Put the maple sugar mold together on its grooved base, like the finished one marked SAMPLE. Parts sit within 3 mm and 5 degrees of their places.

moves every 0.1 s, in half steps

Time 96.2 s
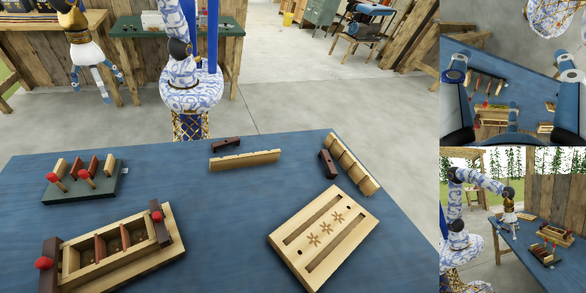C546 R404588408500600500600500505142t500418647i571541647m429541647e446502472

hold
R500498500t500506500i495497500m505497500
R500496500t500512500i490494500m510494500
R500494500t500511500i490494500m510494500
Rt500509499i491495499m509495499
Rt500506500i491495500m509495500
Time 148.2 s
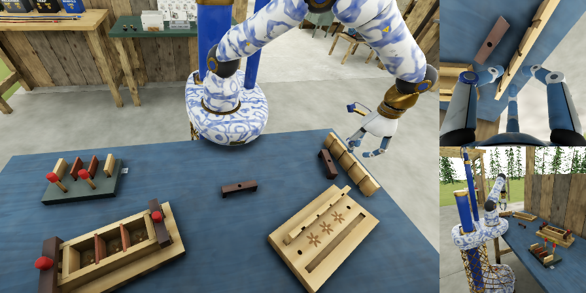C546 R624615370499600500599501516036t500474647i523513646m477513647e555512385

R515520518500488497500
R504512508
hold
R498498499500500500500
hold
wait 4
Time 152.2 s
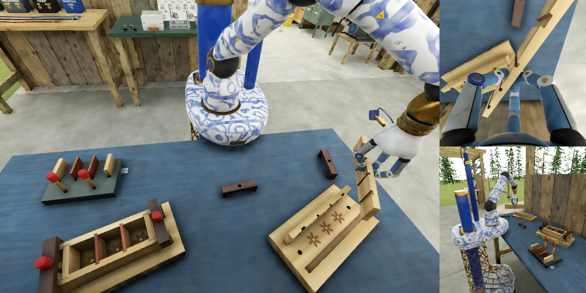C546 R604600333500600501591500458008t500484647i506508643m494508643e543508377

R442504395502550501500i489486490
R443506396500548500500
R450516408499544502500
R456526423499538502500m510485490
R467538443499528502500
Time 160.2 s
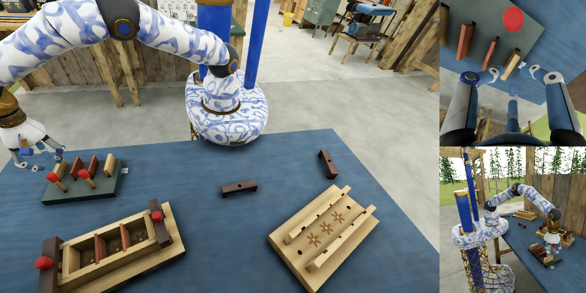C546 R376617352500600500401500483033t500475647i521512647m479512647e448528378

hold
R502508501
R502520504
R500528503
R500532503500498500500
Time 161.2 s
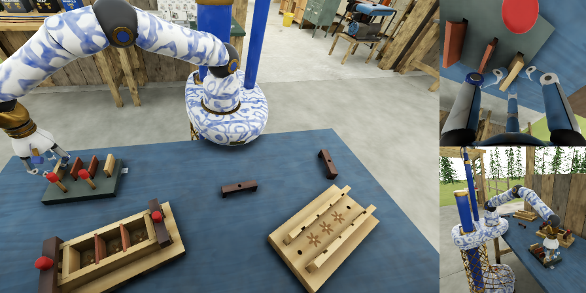C546 R376626352500600500402500482021t500481646i516509647m484509646e447531377

Rt500504500i496498500m504498500
Rt500499501
Rt500499500i501499501m497501501
Rt500508495i491494494m508494494
Rt500517491i483489487m517489487
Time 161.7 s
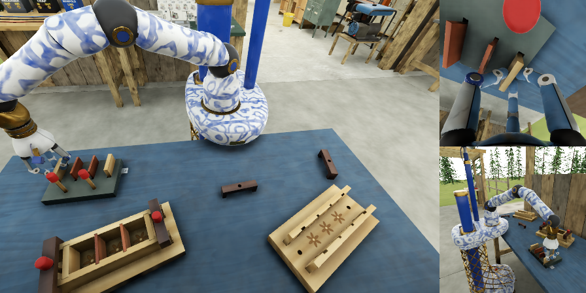C546 R377626352500600500402500482011t500483646i509507644m490507644e447531377

R500496500t500521489i478486483m522486484
R500484500t500521489i484487487m517487487
R500468500i485487488m515487488
R501442498i483487487m517487487
R507418497
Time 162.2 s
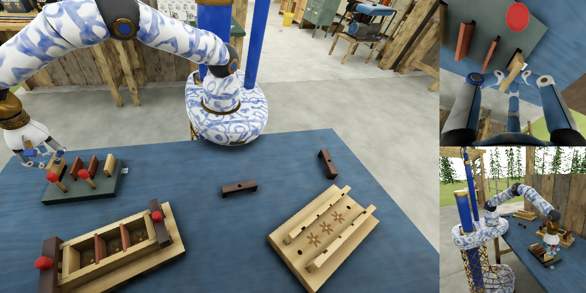C546 R377617352500600500402500482006t500484645i505507643m494507642e448528378

R522402493501498498500
R542396488
R569408478500496500500i484487486
R593430472501494498500i484487487m516487487
R608458468501492498500t500519489
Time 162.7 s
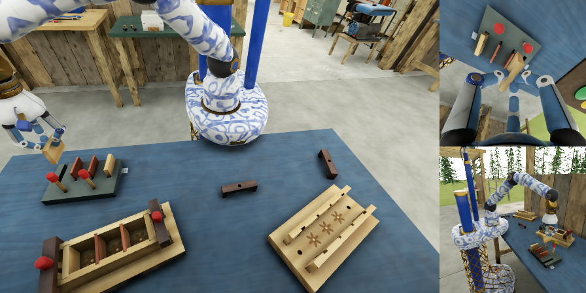C546 R394593347499600500402499478006t500484645i505507643m494507642e463511381

R617478465501492498500
R624490463501492498500
R624498463502492497500
R621500463502492497500
R621500463501492498500
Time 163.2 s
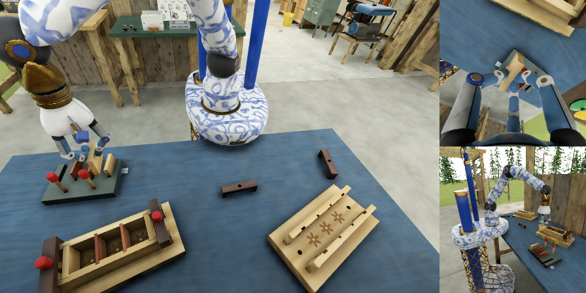C546 R428592337500600500404500471006t500484645i505507643m494507642e484498384

R623500464501492498500
R622500466501492498500
R621500463501492498500
R621498463501492498500
R622498466500492497500
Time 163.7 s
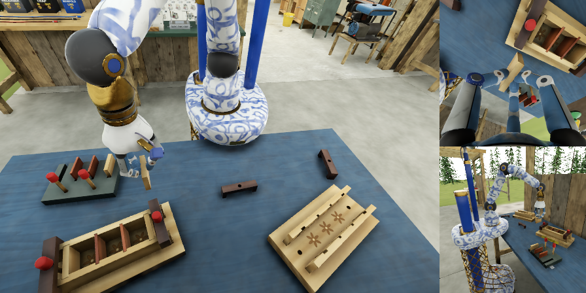C546 R462592326500600501407500464006t500484645i505507643m494507642e498493388

R620500465500492497500
R620500465501492498500
R621500463501492498500
R620500465500492497500
R620500465500492497500
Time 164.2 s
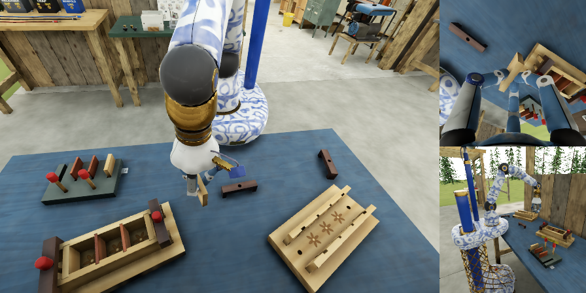C546 R495592316500600501410501457006t500484645i505507643m494507642e508493387

R620498465500492497500
R622500466501492498500
R620500465500492500500
R620500465498492499500
R620500465500492497500
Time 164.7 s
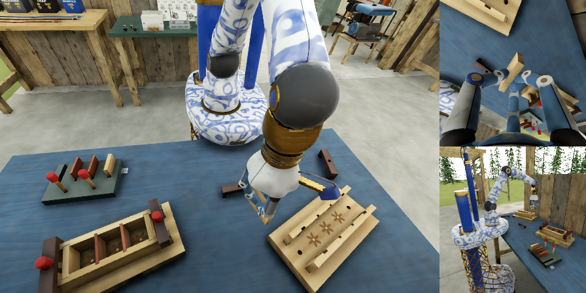C546 R529592306500600502414501450006t500484645i505507643m494507642e519497380

R617500465500492497500
R616502467498492499500
R610506469498494499500
R586522475500496497500
R563538480500496497500
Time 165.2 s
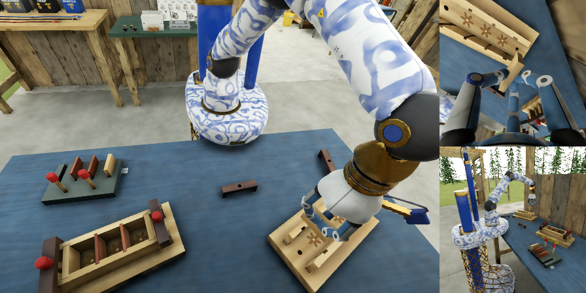C546 R558595297501600502417502445006t500484645i505507643m494507642e532508371

R535544488e513526478
R513544495e503516485
R501538498
R500528500
R499514502
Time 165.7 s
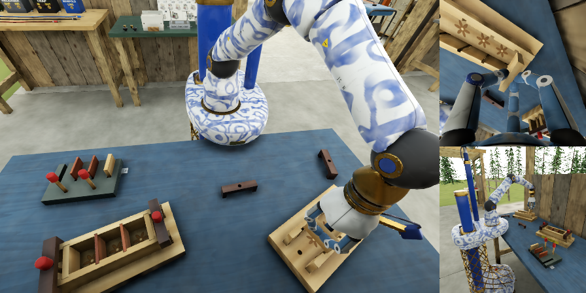C546 R561605296501600502417502444006t500484645i505507643m494507642e534513366

hold
hold
hold
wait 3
R502510501500498500500
R503518502501496498500
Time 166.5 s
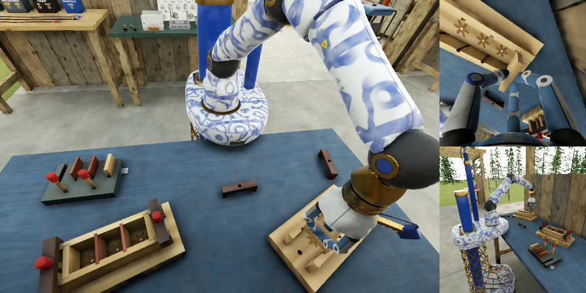C546 R561606296501600502417502444006t500484645i505507643m494507642e534514366

R503520502
R500516500
R499508502
hold
hold
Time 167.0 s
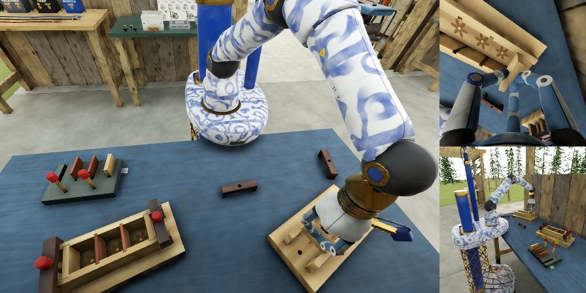C546 R561610297502600502418503443006t500484645i505507643m494507642e534515365

hold
hold
R500512500
R500526500
R500540500
R500546500
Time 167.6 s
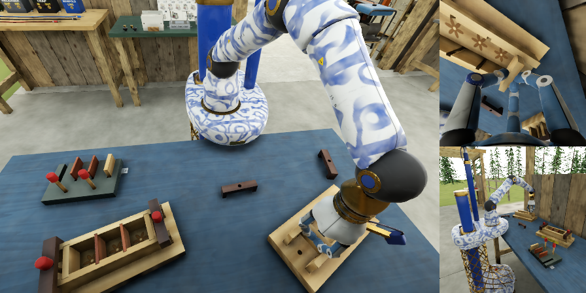C546 R561615297502600502418503443006t500484645i505507643m494507642e535517364

R500538500
R500524500
hold
R500502500
hold
hold
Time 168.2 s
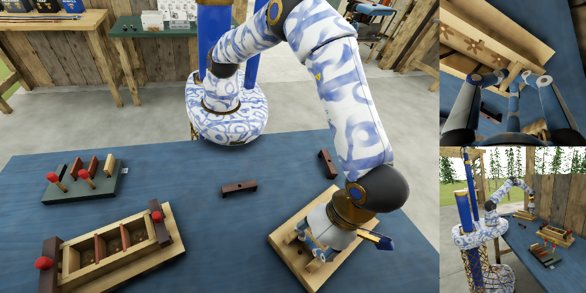C546 R561621297502600502418503443006t500484645i505507643m494507642e536519362

hold
R500502500t500510495i492493494m509493494
Rt500500499i499500500m501500500
R500502500t500499500i501500500m499500500
Rt500499500i501501500m499501500
hold
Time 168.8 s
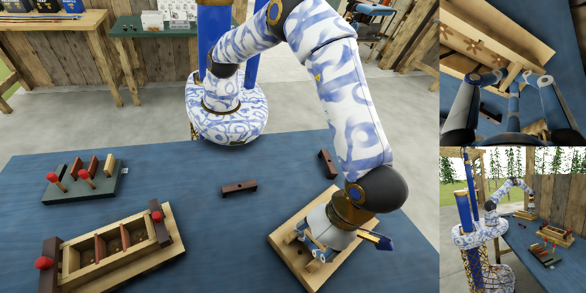C546 R561622297502600502418503443010t500482646i507508643m493508643e536519362

hold
hold
R500498500t500497500i503501500m497501500
R500494500t500496500i504502500
R500484500t500496499i503501500
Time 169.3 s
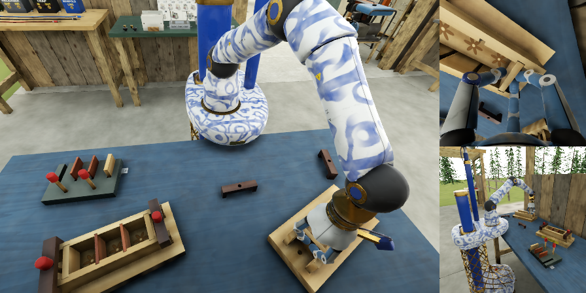C546 R561621297502600502418503443016t500479646i509509643m490509643e536519362

R497474500t500500499
R488466506t500501500i505501501m495502501
R475462512500502500500t500498501i509503502m492503502
R448468522500504500500i509503503m491503503
R422478531500506500500t500497501i507502502
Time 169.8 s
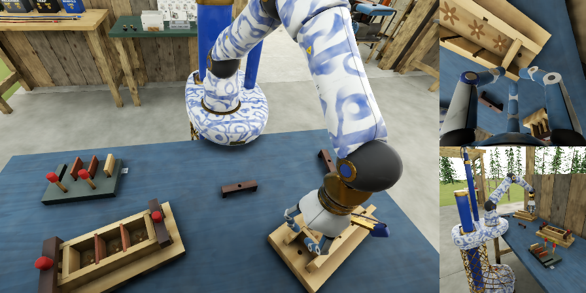C546 R553612300502600501417503444028t500477646i518512645m482512645e532512367

R400486537500508500500m496501502
R390492545502510501500i502500501
R387496545500510503500
R387498545500510503500m499500500
R386500547502510501500
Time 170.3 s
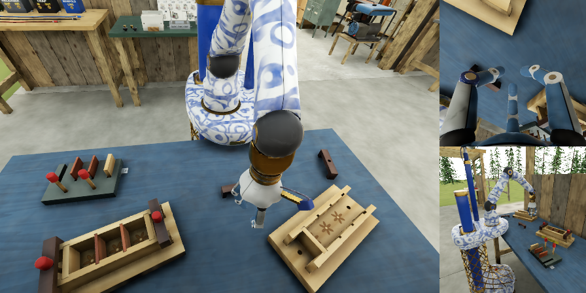C546 R522611313502600500412502452032t500476646i521512647m479512647e519500376

R387500545502510501500
R386500544500510503500
R385498546500510503500
R387498545502508501500
R387500545502508501500
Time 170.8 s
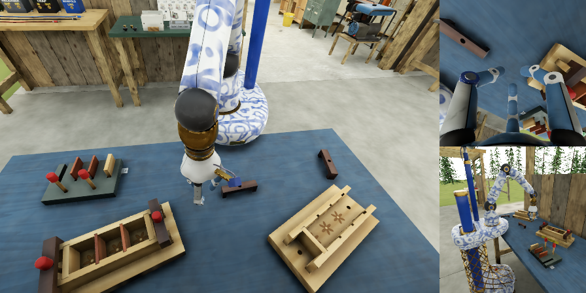C546 R491611326502600500408502460032t500476646i521512647m479512647e507494384

R387500545500510503500
R387500545500510503500
R387500545502510501500
R386502547502510501500
R386502547500510503500
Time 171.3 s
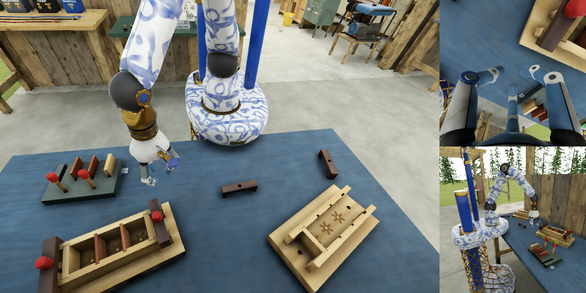C546 R459611339501600500405501469032t500476646i521512647m479512647e495493387

R387504545500510503500
R387504545500510503500
R387506545500510503500
R390508545499510502500
R393510545499508502500
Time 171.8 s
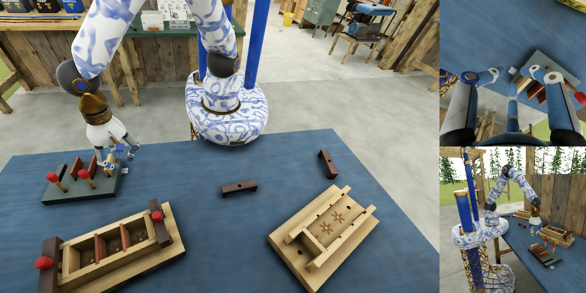C546 R428613352501600500402501478032t500476646i521512647m479512647e482497386

R408514538500508503500
R428516530500506503500
R452518520499504502500
R475516512
R490508503
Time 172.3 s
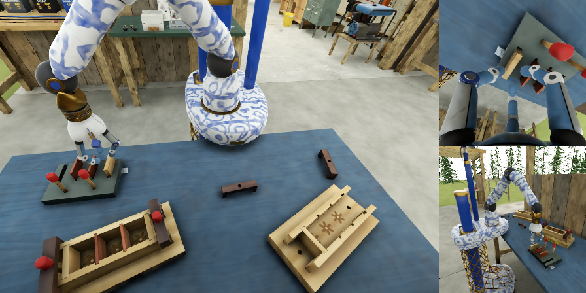C546 R413617359500600500402500482032t500476646i521512647m479512647e471503385

hold
R500500500
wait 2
R500508500
R500520500
R500528500
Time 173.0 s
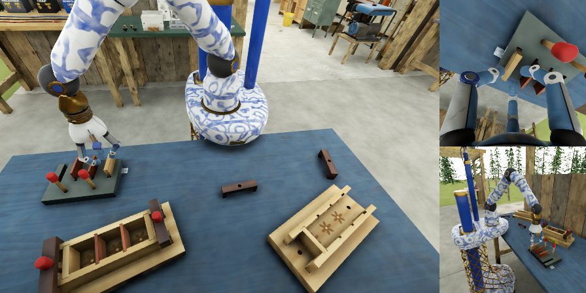C546 R413620359500600500402500482032t500476646i521512647m479512647e470504384

R501532498
R501528498
R500520500t500502500i498498500m502499500
R500512500t500508500i493496500m507496500
R500506500t500505500i497498500m503498500
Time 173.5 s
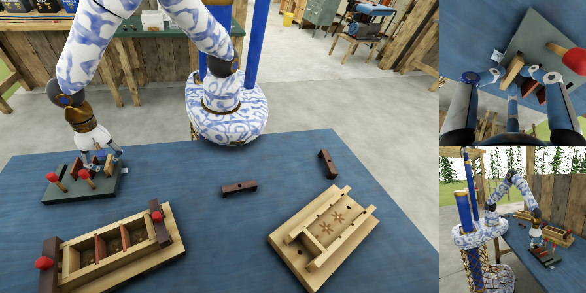C546 R413626359500600500402500482028t500478646i519511647m481511647e467507382

Rt500506497i491495496m509495496
Rt500501500i498499500m502499500
Rt500503501i497498501m503498501
Rt500497502i503501502
Rt500501500i500499500m502499500
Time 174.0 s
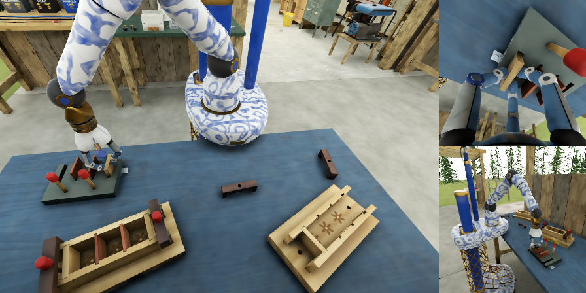C546 R413626359500600500402500482018t500482647i514508647m486508647e467507382

Rt500509496i489493494m510494494
R500498500t500519491i478487486m520488486
R500486500t500521489i476486484m523486484
R502468501i485487489m515488489
R506446499502496501500i488488491m512489492
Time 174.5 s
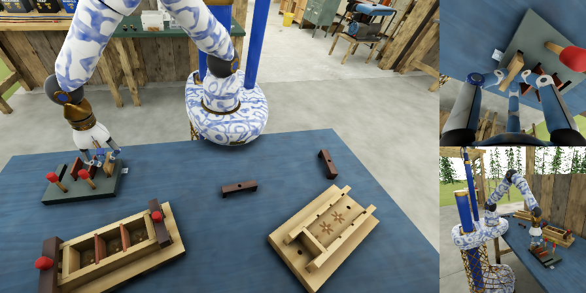C546 R413623359500600499402500482006t500484646i506506643m495506643e468505383

R518428495503490500500t500518490i485489489m513489490
R546424491501476498500t500517491i486489489m513490490
R575428487500460500500i487490491m512490491
R599442481500446500500t500516492i488490491m511490492
R613454479501438498500m511491492
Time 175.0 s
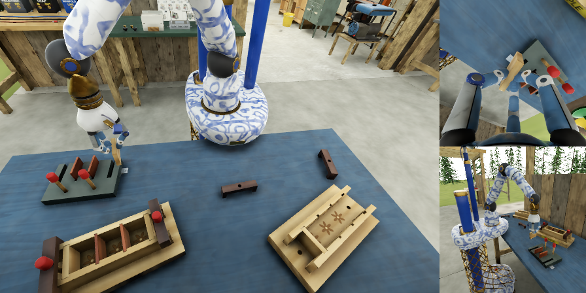C546 R429604356499600499411499454006t500484646i506506643m495506643e483493393

R618466478501434498500
R621474477501434498500t500515492m510491492
R625480478503432500500i489491492
R625484478503432500500
R624488477502432497500
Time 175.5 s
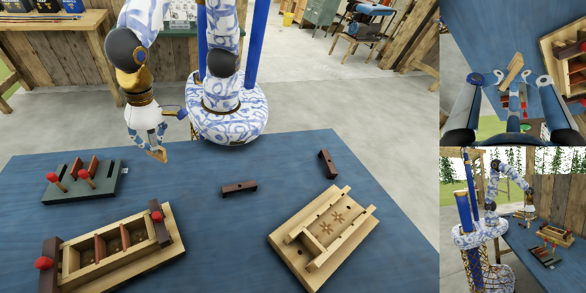C546 R462597349498600500456499410006t500484646i506506643m495506643e498487405

R624490477502432497500
R627494476501432498500
R627496476500432497500
R625498478501430496500
R625498478502430497500
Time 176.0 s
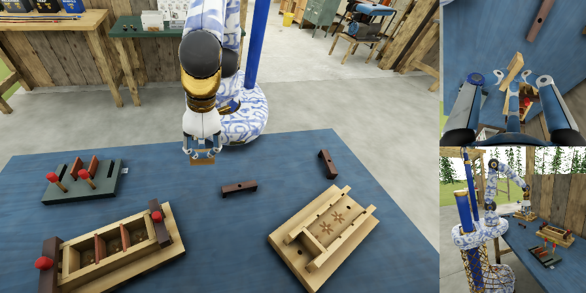C546 R496595343499600500519501402006t500484646i506506643m495506643e504485408

R627500476501432498500
R625500478500432497500
R624500477501432496500
R624500477500432497500
R625502478500432497500
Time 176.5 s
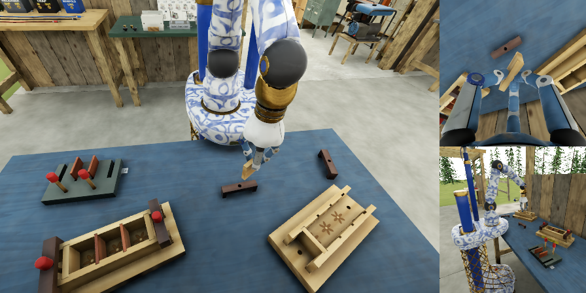C546 R530595336499600501575502434006t500484646i506506643m495506643e510488400

R625502478500432497500
R624500477500432497500e524526441
R625500478501432498500
R624500480501432498500
R624502480500432497500
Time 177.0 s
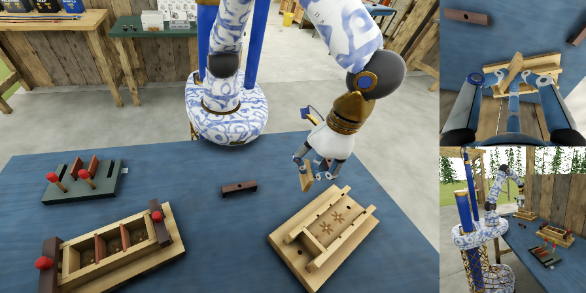C546 R565595330498600501600502494006t500484646i506506643m495506643e519495384

R623502479501432496500
R618502478501434496500
R607508480500442497500
R589518484498452499500
R559530490498468496500
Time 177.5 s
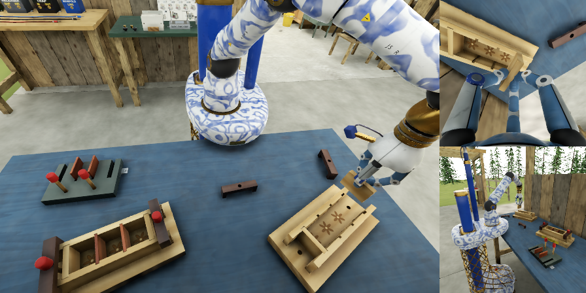C546 R595597324498600502587501550006t500484646i506506643m495506643e534511369

R529540494498484496500
R510536497498494499500
R503528500
R500516500
hold
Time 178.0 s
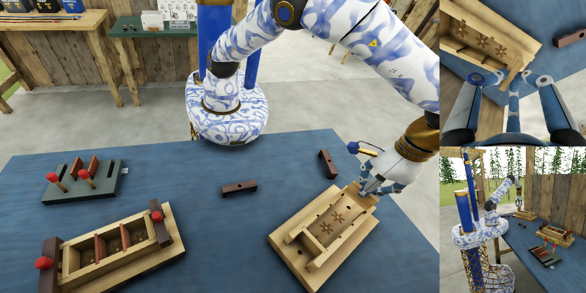C546 R599605323499600501583500556006t500484646i506506643m495506643e537515366

hold
hold
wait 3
R502504501498500503500
R504510501494500505500
R504514501494500505500
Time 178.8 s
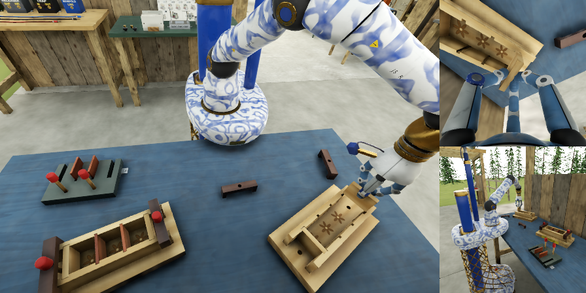C546 R600607323497600499583503556006t500484646i506506643m495506643e539516367

R500512500
R500510500499500502500
R500510500
hold
hold
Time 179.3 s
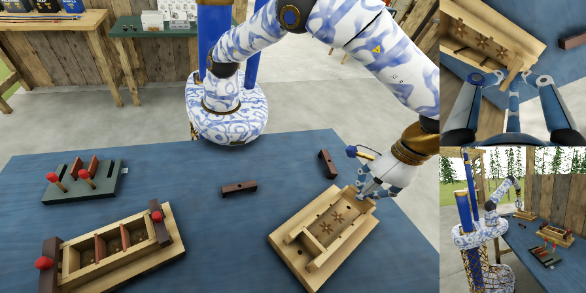C546 R600610323495600498583505556006t500484646i506506643m495506643e540517367

hold
hold
hold
R500512500
R500526500
R500540500
